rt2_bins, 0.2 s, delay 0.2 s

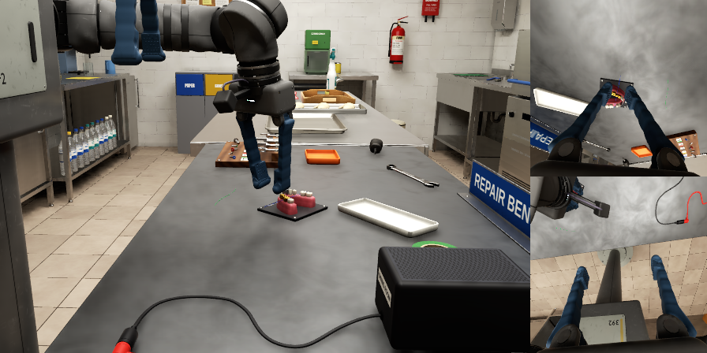R 327 -94 263, 0 0 -100, 5 -100 0, 124. L 494 26 63, 11 14 -98, -78 63 0, 26. Camera 523 -754 273, -5 97 -25, 100 5 1

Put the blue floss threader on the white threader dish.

0 128 128 128 128 128 128 0 128 127 118 128 128 128 224
